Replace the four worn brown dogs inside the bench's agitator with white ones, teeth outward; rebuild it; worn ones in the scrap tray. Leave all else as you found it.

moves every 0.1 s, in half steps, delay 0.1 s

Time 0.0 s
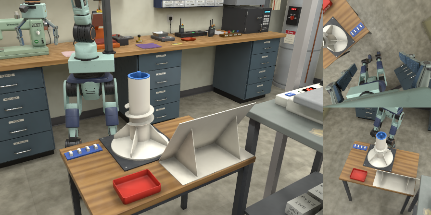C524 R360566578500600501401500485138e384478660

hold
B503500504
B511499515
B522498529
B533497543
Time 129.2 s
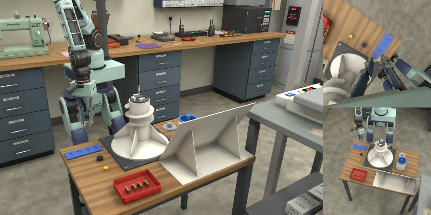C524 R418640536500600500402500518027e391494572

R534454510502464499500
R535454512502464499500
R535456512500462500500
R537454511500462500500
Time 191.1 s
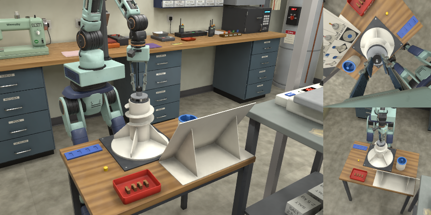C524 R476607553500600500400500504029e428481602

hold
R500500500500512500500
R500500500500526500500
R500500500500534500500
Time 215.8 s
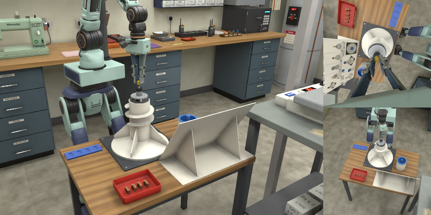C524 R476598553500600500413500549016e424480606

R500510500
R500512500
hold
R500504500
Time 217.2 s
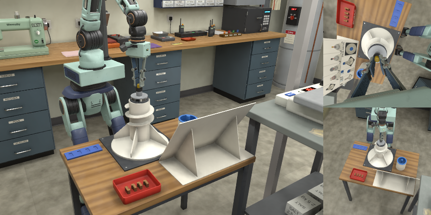C524 R476602554501600500413501549016e426480604

hold
hold
R500518500
R500512500
R500504500
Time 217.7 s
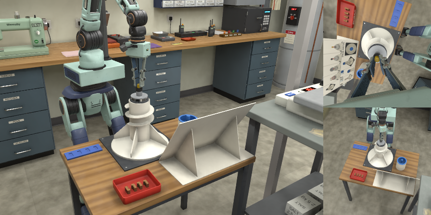C524 R476602554501600500413501550016e426480604

R500498500
hold
hold
hold
R500498500500500500523
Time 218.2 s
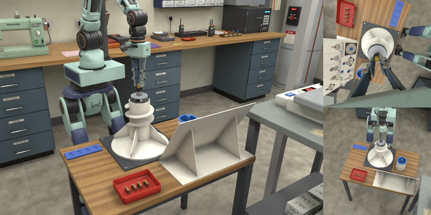C524 R476602553500600500413500550016e426480605

hold
hold
hold
R500502500
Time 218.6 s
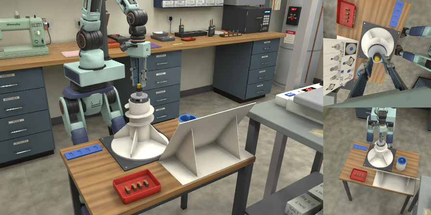C524 R476602553501600500413501549039e426480605

hold
hold
hold
R500486500501500502540
R500472500501500502540
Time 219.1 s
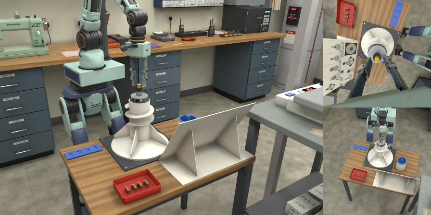C524 R476602554500600500413500550040e426480605

R504468500500500500540
R515474505500498500540
R539486510500490500540
R563498517500480500540
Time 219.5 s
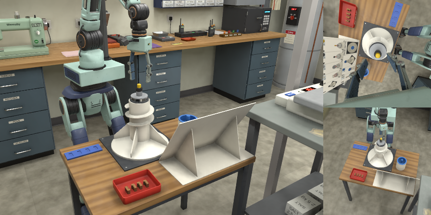C524 R479595554500600500412500548078e424480607

R583510523500470500540
R595518526500464500539
R597526527500464500500
R596532528500464500500
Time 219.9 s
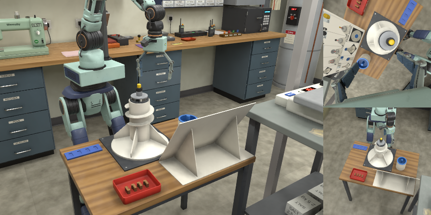C524 R497598559499600500404499527134e433482603

R594540529499462498500
R588546525499464498500
R585556524499464498500
R580564521501462497500
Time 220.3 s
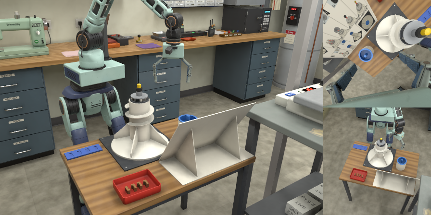C524 R517607566499600500400499499138e447490598

R570572519501462497500
R561580516499464498500
R551590514499464498500e553558472
R539594512499464498500
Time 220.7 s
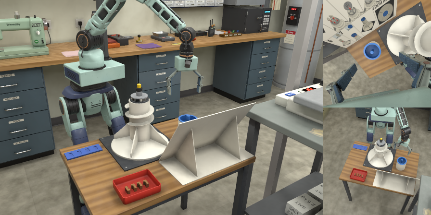C524 R531623570499600500404499471138e462501592

R526592505499466498500
R515584505499472498500
R507566501499484498500
R500548500
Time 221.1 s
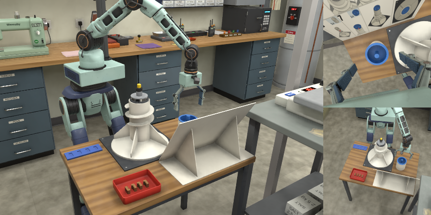C524 R537643572499600500413499450138e472514587

R499534498
R500526500
R500514500
hold
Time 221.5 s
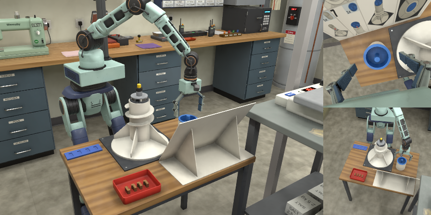C524 R537650571500600500414500450138e475519586

hold
hold
R499514498
R499530498
R500548500
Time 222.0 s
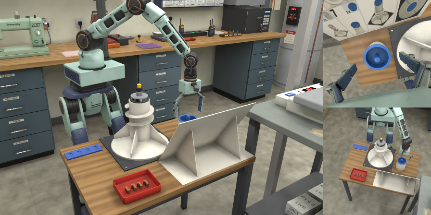C524 R537651571500600500414500450138e475519586

R500556500
R500552500
R500538500
R500518500
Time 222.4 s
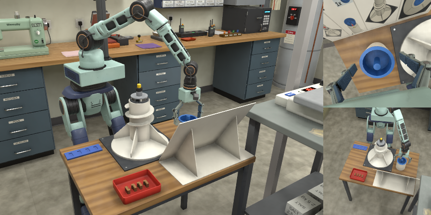C524 R537662571499600500413499450138e479527585

hold
hold
R500498500500500500460
R500500500500500500460
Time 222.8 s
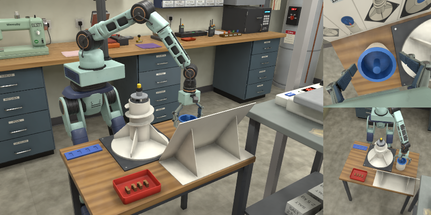C524 R537664571500600500413500450138e480528585

R500500500500500500460
R500500500500500500460
R500500500500500500471
hold
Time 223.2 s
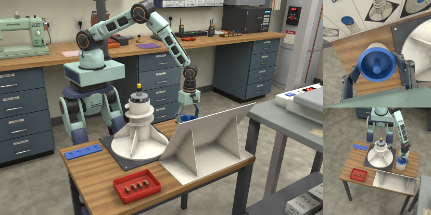C524 R537664571500600500413500450100e480528585

hold
hold
hold
hold
R500484500
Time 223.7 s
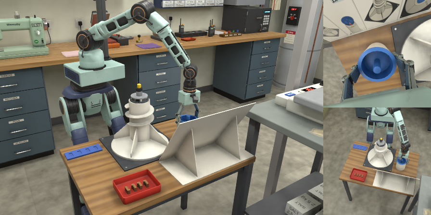C524 R537664571500600500413500450099e480528585

R500466500
R498434501
R496410500
R490394497
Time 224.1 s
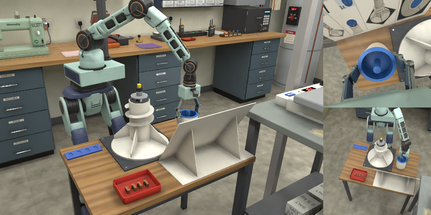C524 R536654571500600500414500450099e477523585

R485392495
R480390493e444436505
R474394493
R466394490
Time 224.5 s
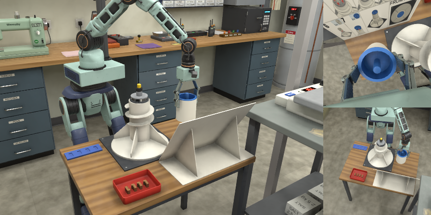C524 R533630570500600500414500450099e467508588

R461396490
R454398487
R448404484
R441408483
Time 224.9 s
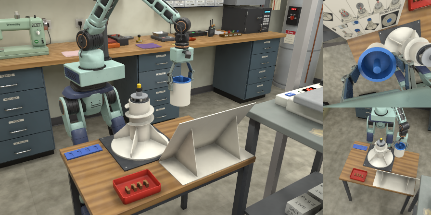C524 R524608567500600500414500450099e453495592

R434410481
R427416480
R422422478
R417430477
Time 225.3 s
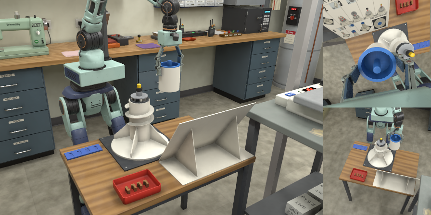C524 R509589563501600500414500450099e437485598

R411436473
R407446473
R404454472
R412468475
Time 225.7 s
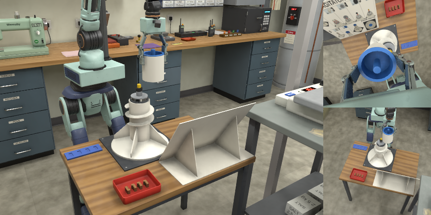C524 R489576558500600500414500449099e423479607

R429486479
R455508486
R481524495
R497528499
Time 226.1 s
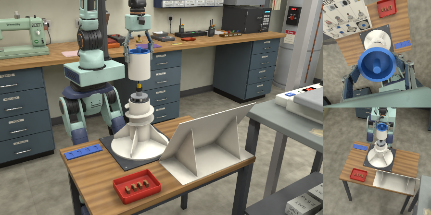C524 R476575554500600500414500450099e416478613

R500524500
R500514500
R500504500
hold
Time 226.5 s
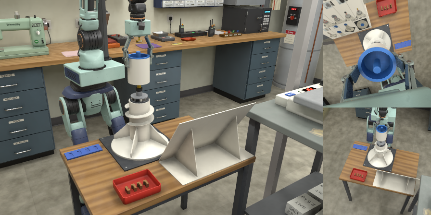C524 R476579554500600500414500450099e417478611

hold
R500512500
R500526500
R500542500
R500550500
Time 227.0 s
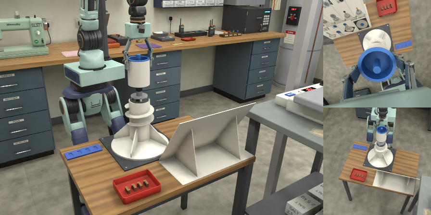C524 R476583554500600500414500450099e418478610

R500554500
R500554500
R500546500
R500534500
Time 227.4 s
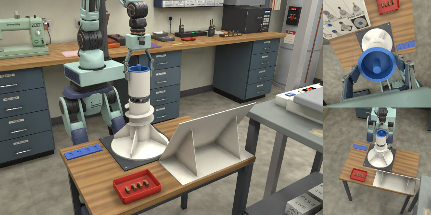C524 R476595554500600500414500450099e421479606

R500524500
R500516500
R500512500
R500510500
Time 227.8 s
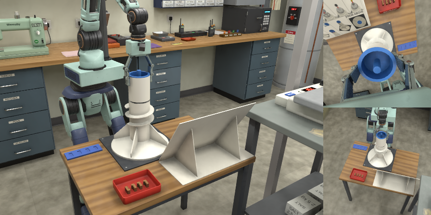C524 R476600554500600500414500450099e423480603

R500506500
hold
hold
R500500500500500500526
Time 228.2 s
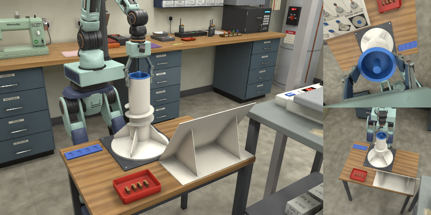C524 R476602554500600500414500450099e424480603

hold
hold
hold
hold
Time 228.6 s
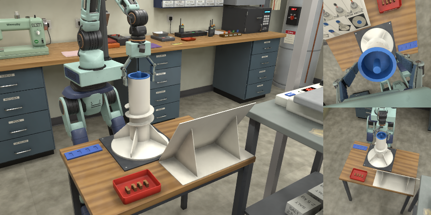C524 R476602554500600500414500450126e424480603

hold
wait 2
R500488500
R500472500
R500446500
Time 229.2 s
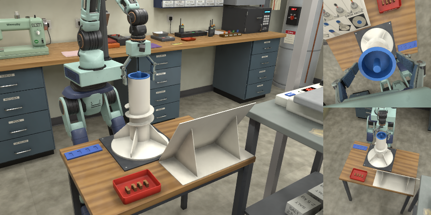C524 R476600554500600500414500450125e423480603

R498428501
R500414500
R500408500
R500408500
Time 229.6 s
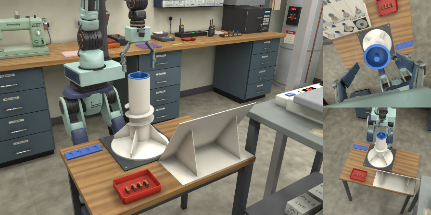C524 R476583554500600499414500450125e419478609

R500420500
R500442500
R500466500
R500484500
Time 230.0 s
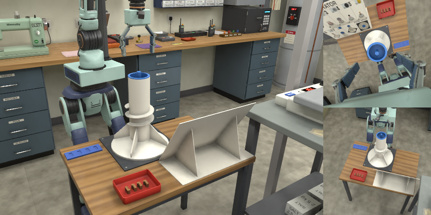C524 R476568554500600500414500450125e415477614

hold
hold
hold
hold
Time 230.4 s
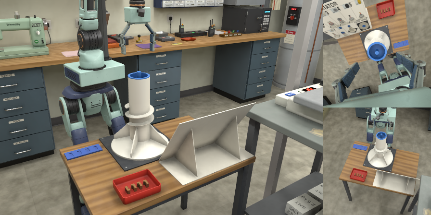C524 R476566554500600500414500450125e415477614

hold
hold
hold
hold
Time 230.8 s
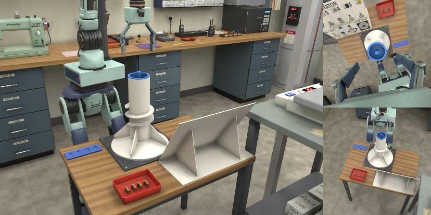C524 R476566554500600500414500450125e415477614

hold
hold
hold
hold
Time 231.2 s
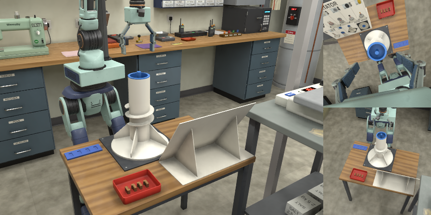C524 R476566554500600500414500450125e415477614

done
